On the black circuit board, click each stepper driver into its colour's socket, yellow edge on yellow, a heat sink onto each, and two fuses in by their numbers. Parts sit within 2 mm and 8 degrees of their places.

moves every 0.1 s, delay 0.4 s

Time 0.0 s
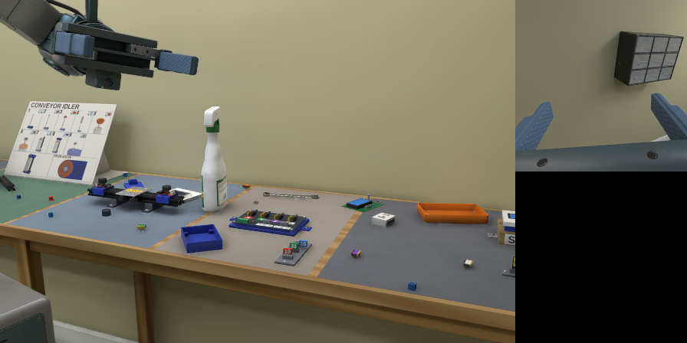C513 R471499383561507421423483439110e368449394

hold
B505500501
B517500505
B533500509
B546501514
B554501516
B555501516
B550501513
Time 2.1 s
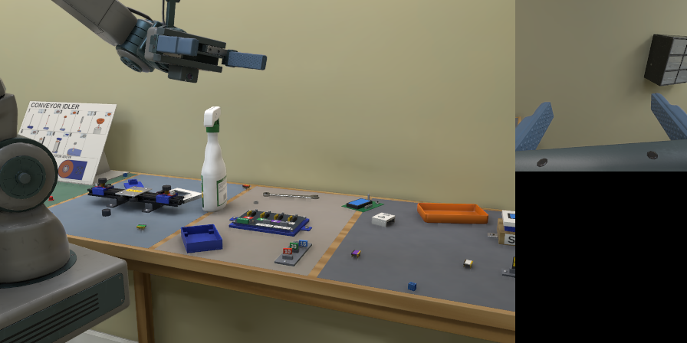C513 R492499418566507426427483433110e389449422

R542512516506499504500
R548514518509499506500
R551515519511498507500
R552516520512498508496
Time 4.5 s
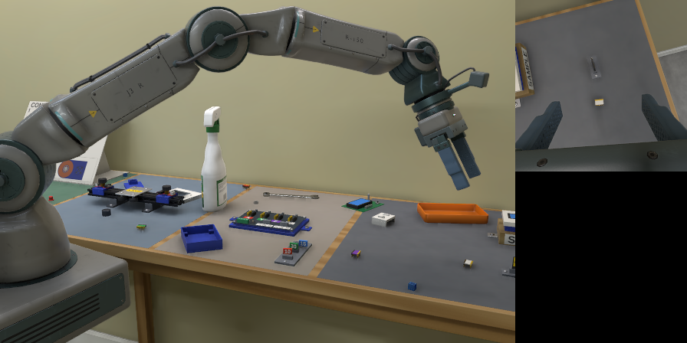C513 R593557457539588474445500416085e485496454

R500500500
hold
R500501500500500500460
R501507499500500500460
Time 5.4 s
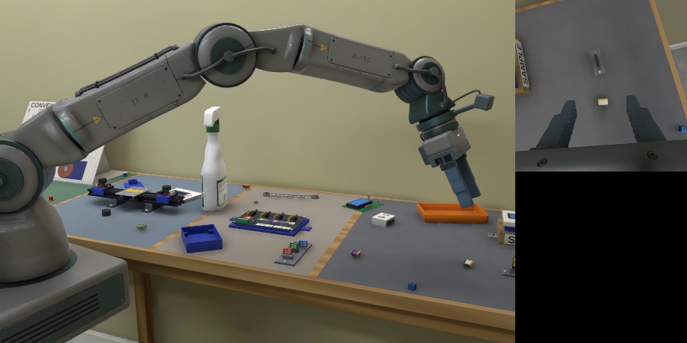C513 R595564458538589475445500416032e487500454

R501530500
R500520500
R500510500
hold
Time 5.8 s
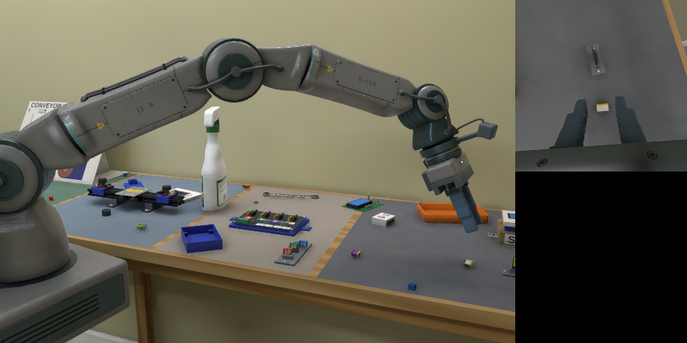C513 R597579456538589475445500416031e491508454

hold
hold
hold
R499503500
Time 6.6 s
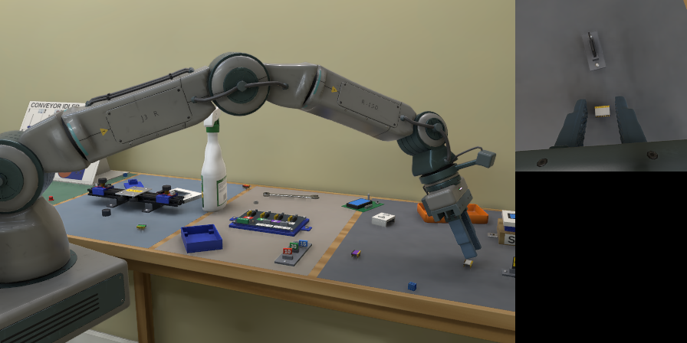C513 R597587457538589475445500416031e491510455

R500504500
hold
hold
R500499500500500500469
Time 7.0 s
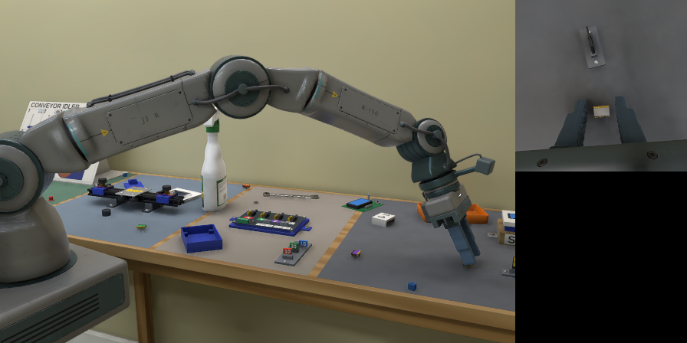C513 R597590457538589475445500416031e492512455

hold
hold
hold
hold
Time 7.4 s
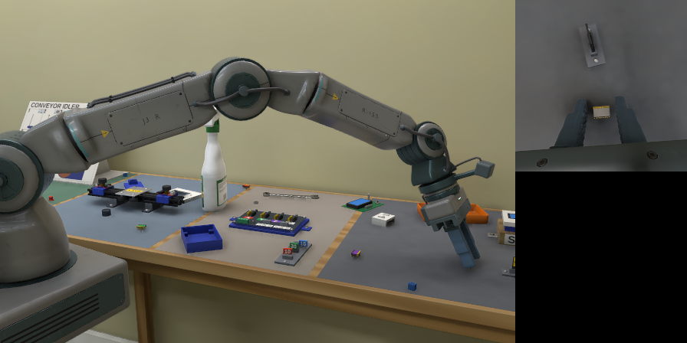C513 R597591457538589475445500416030e492512455

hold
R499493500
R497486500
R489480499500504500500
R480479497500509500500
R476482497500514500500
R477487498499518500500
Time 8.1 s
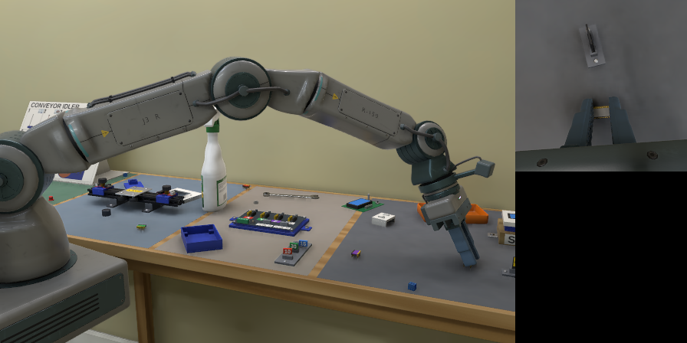C513 R597589457538589475445500416017e491510455

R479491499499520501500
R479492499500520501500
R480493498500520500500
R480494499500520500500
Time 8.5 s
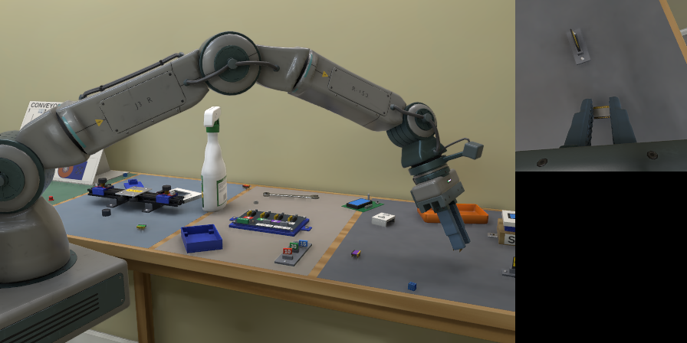C513 R589582455535589470433501425018e486500458

R480494501500520501500
R480494501500519501500
R480494502500519500500
R479495503500520500500
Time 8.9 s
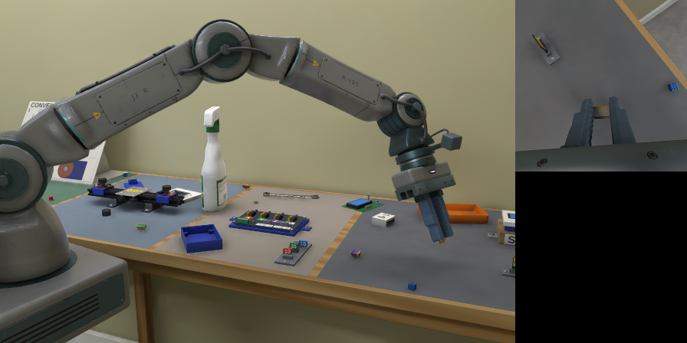C513 R580578455524589461414500448017e484497462

R479495503500520501500
R480495503500520501500
R481495504500520500500
R480495506500519500500
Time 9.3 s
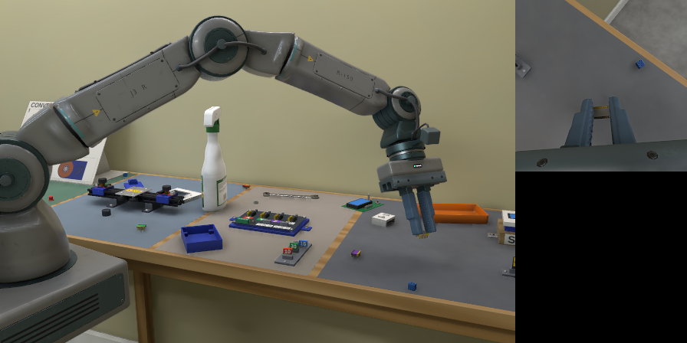C513 R571576455512589456403501475017e482496466

R480495507500519501500
R481495508500520501500
R481496509500520500500
R481496510500520500500
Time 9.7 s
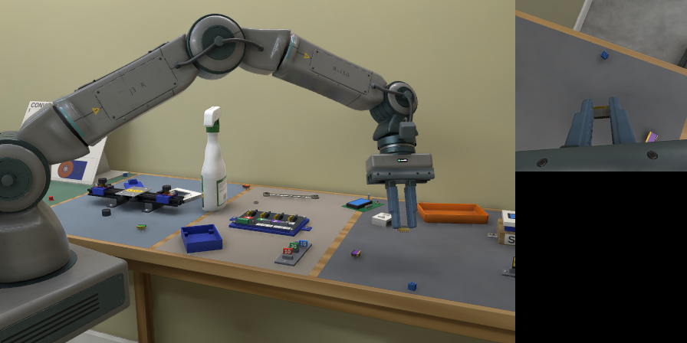C513 R563574457499589454400501504017e481496468

R482496511500520501500
R483496512500519501500
R484497513500519500500
R484496514500520500500
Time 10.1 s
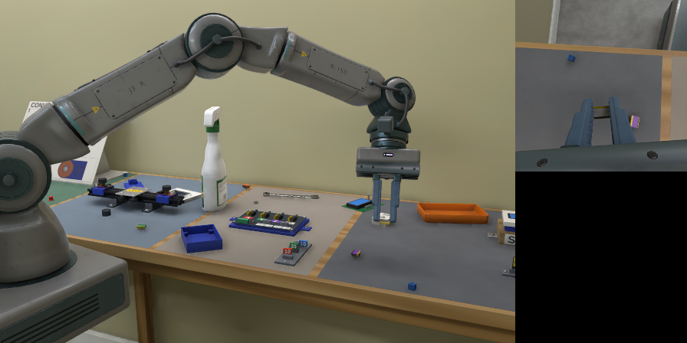C513 R554572461486589457405500532017e480495469

R485497514500520501500
R486497515500519501500
R487497516500519500500
R488496517500520500500
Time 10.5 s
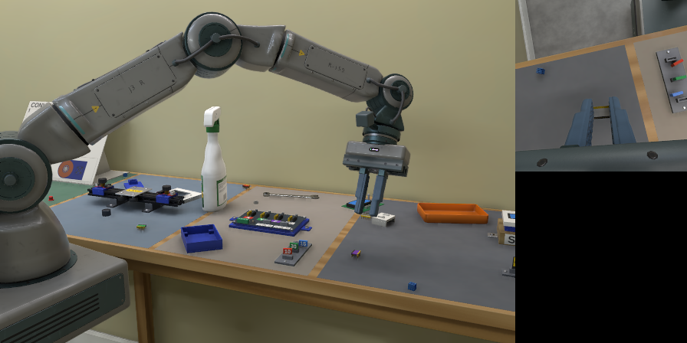C513 R547570466474589463419500558017e479495470

R489497518500520500500
R490497518500520500500
R490497519500520500500
R491498519500519500500
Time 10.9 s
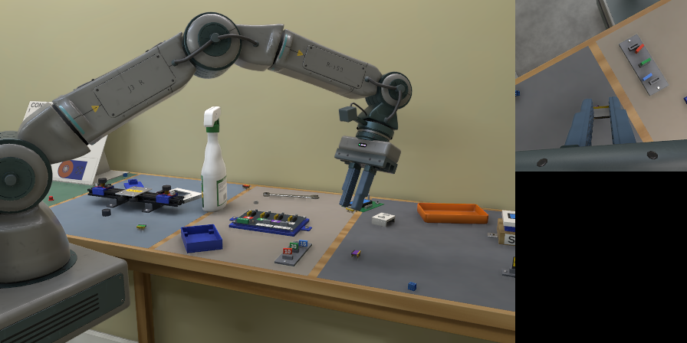C513 R541569472464589472439500579017e479495471

R492498520500519500500
R493498520500520500500
R494498520501520500500
R495498521501520500500
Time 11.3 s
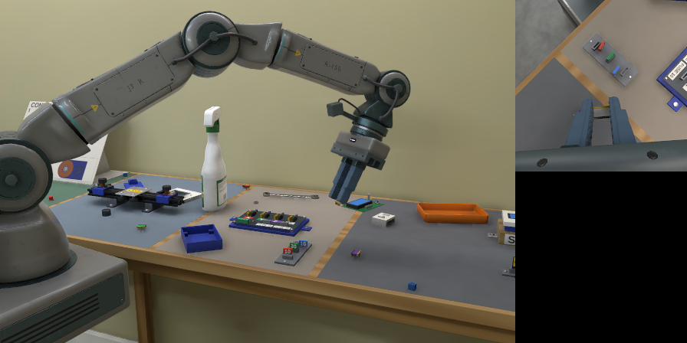C513 R537568480458589483465501594017e478494472

R496498521500519500500
R496498521500519500500
R497499521500520500500
R497499522500520500500
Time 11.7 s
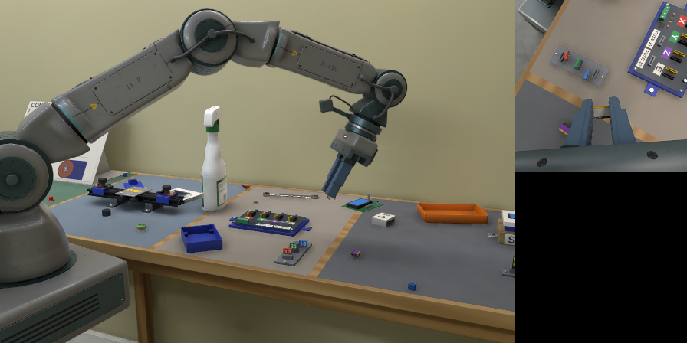C513 R534567489455589497493500600017e477493473

R497500524500517500500
R498499525501514500500
R499500522501509500500
R500501518500505500500
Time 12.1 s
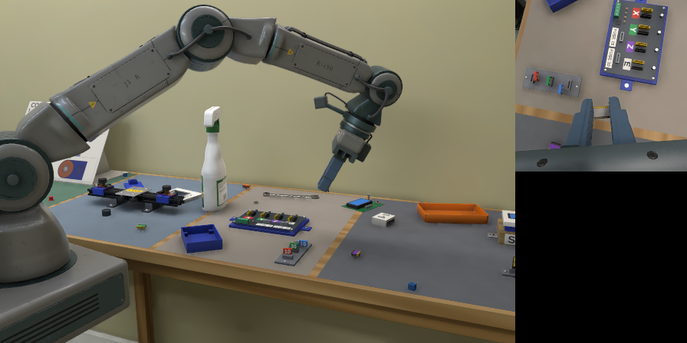C513 R533566498455589509522501598017e475491474

R499501511
hold
hold
hold
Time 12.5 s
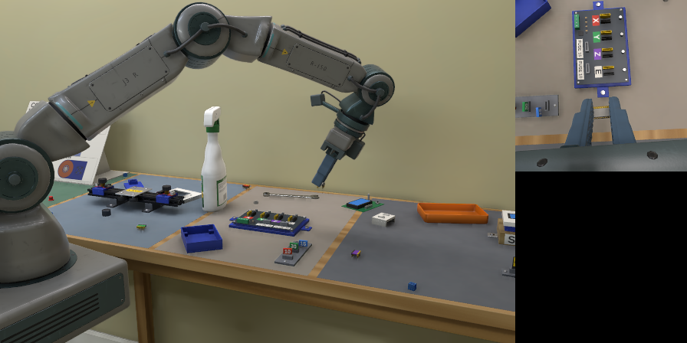C513 R532566508458589518539500592017e474492476

R495503502
R488508505
R479514509
R473520511
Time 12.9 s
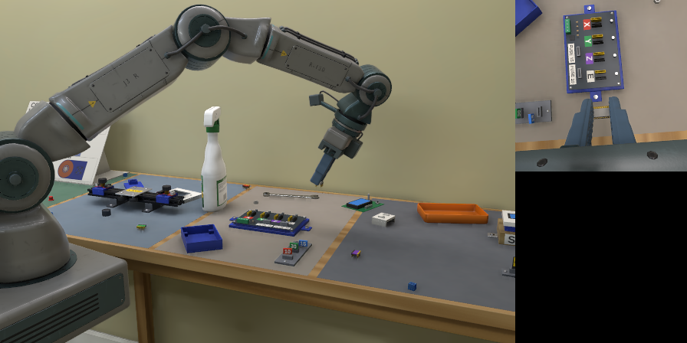C513 R532567510458589518540500592017e474492477

R473527511
R479530509
R487527505
R494520503
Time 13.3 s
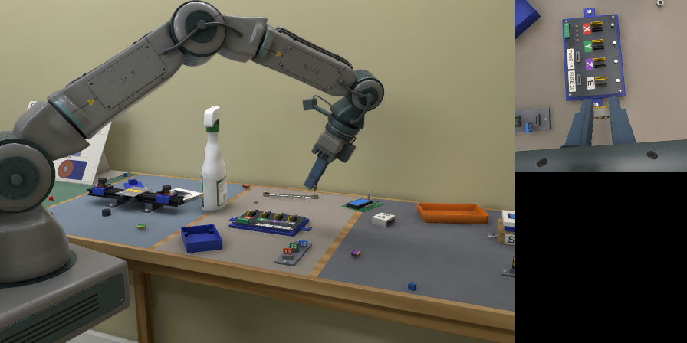C513 R525571512458589518540500592017e470488479

R498510501
hold
hold
hold
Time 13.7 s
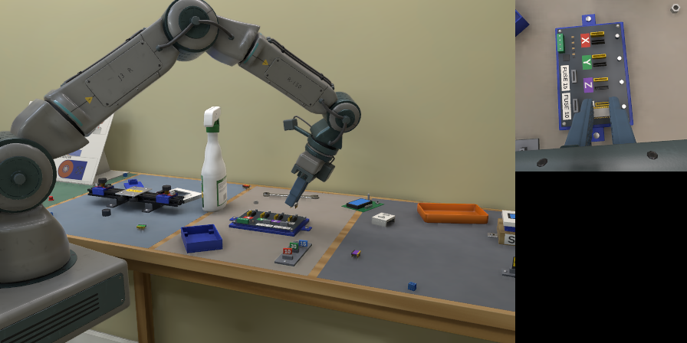C513 R518583515458589518540500592017e469489482

hold
R501503500
R501505500
R501506500
R500504500
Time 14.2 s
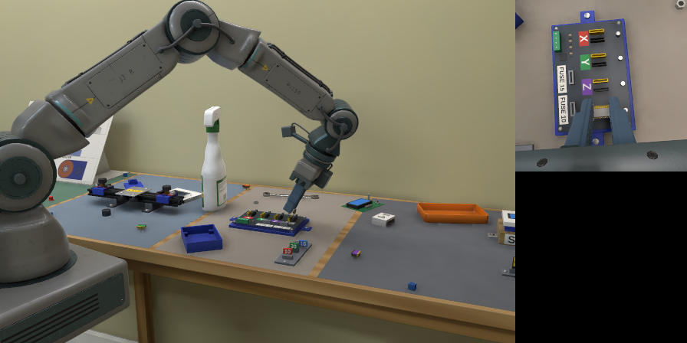C513 R517584515458589518540500592017e469489482

R500504500
R501506500
R500509500
R500513500
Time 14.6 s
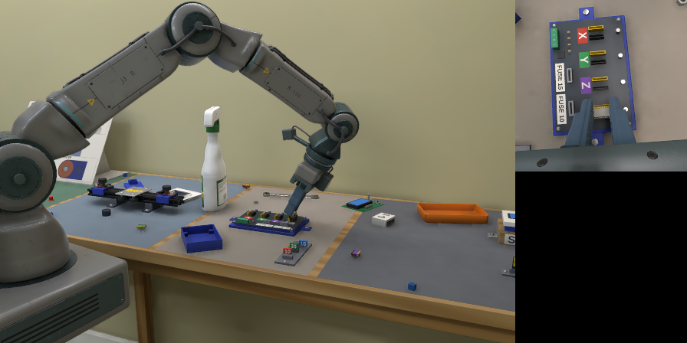C513 R518586515458589518540500592017e470490482

R500516500
R500517500
R500515500
hold
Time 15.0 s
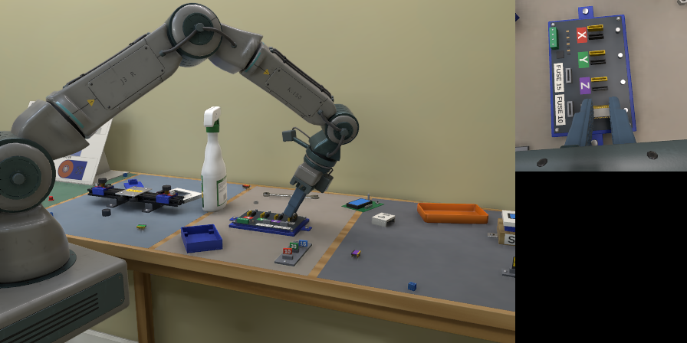C513 R518587516458589518540500592018e470491482

hold
R500509500
R500505500
R500502500
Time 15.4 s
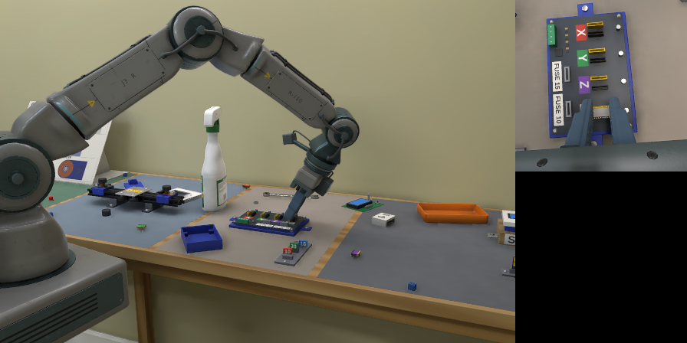C513 R518588516457589518540500592017e471492483

R500499500
hold
hold
R500499499
hold
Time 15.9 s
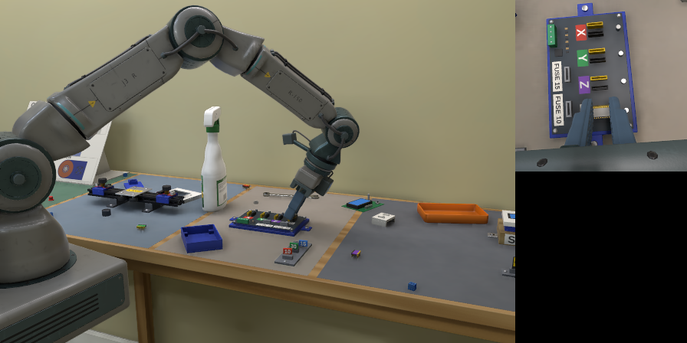C513 R518588516458589518540500592017e470491482

hold
R500503500
R500506500
hold
R500505500500500500511
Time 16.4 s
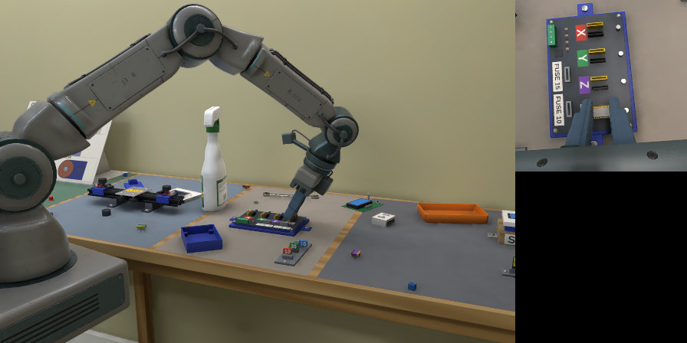C513 R518588515458589518540500592017e470491482

R500504500
R500502500
R500497500
R500498500
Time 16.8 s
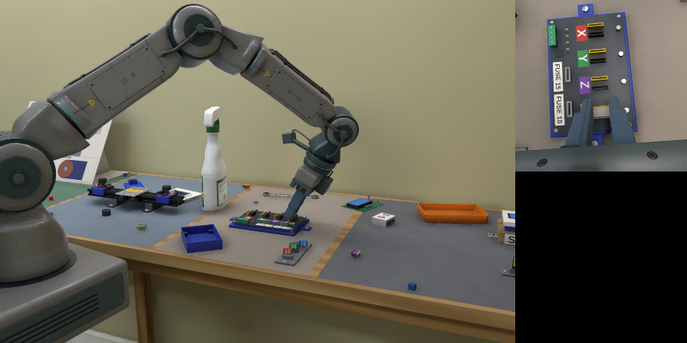C513 R518588515458589518540500592017e470491482

hold
hold
hold
hold
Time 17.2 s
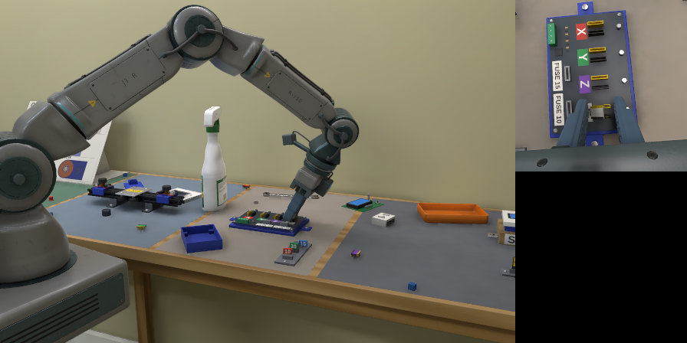C513 R518588515458589518540500592028e470491482

R500493500
R500487500500501500500
R500484500500504500500
R500487500500508501500
R500491500501513502500
R500495500501517502500
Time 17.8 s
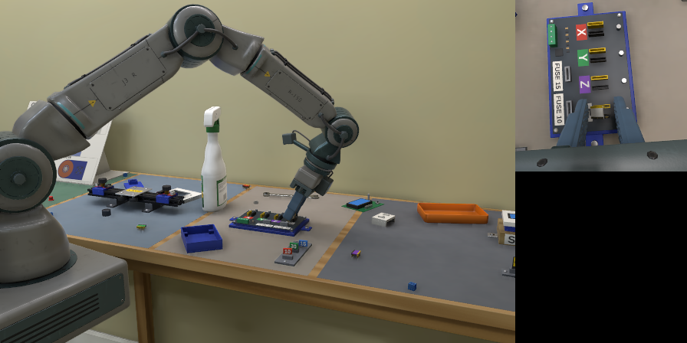C513 R518586515458589518540500592028e469490482

R501498499501518502500
R500499500502518502500
R500500500502519502500
R501500499502519502500
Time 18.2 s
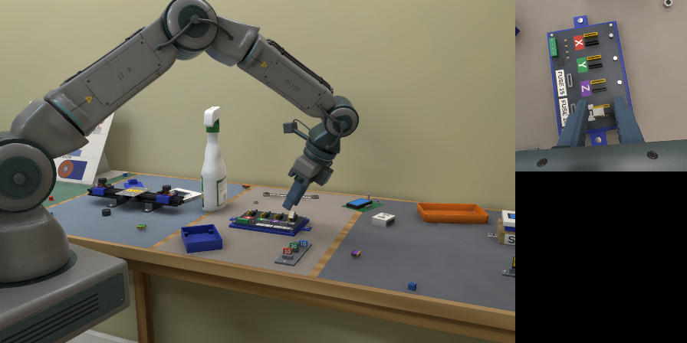C513 R518582515460588525553500585028e468486480

R501500499502518502500
R500500499502518502500
R500499500502518501500
R500500499502518501500
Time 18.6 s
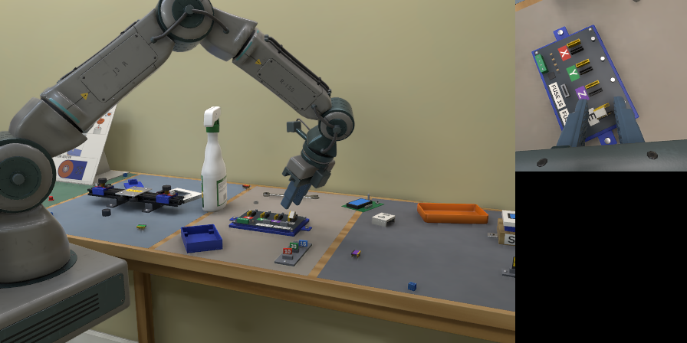C513 R518581515466586537574500567028e466482477

R501500499502518501500e491491498
R500500499503518501500
R500499500503518500500
R501499499502518500500
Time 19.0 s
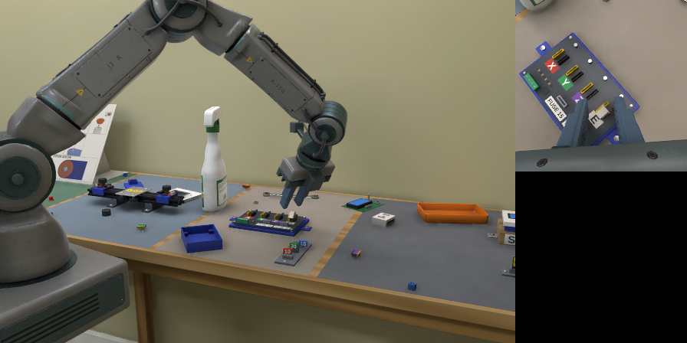C513 R518581515475584548589500545028e464478474

R501500499502518501500
R500501499503518500500
R501502498503519500500
R500502498502519500500
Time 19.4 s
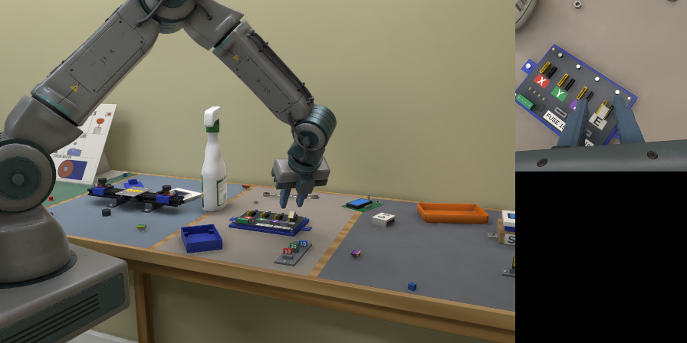C513 R518581515489582556598500520028e460474473

R500502499502518500500
R500501499503517499500
R500502498502516499500
R500501498501514499500
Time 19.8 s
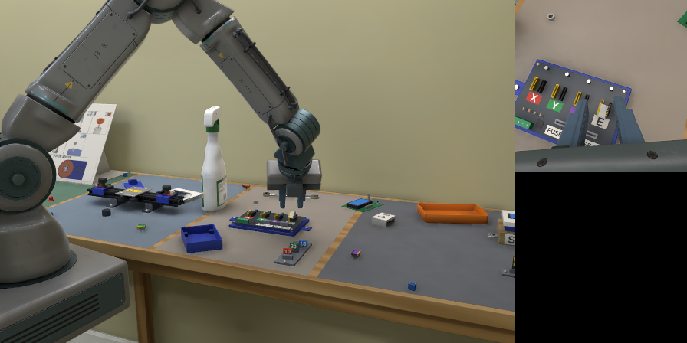C513 R519582514504580560600500492028e456470471

R500501499501510500500
R500501499501506500500
hold
R500499500500501500500
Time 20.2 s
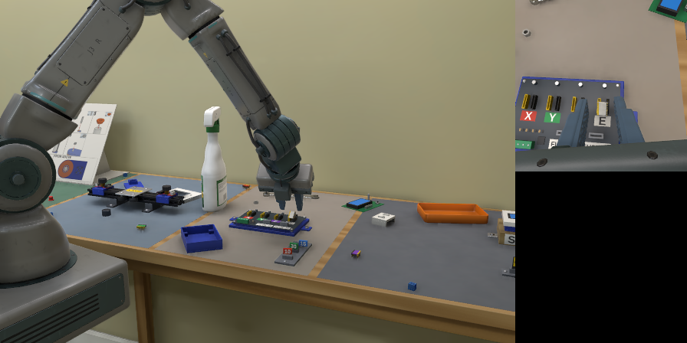C513 R519582513520578560595500468028e453467469

hold
hold
R500505501500500500494
R500509502
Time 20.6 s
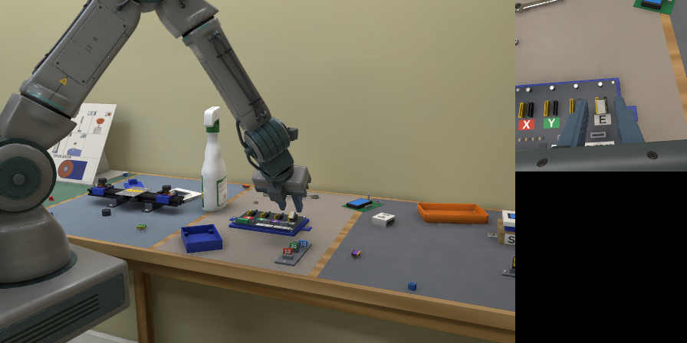C513 R519583513525577559592500461028e452467469

R501511502
R500510500
R500507500
R500504500
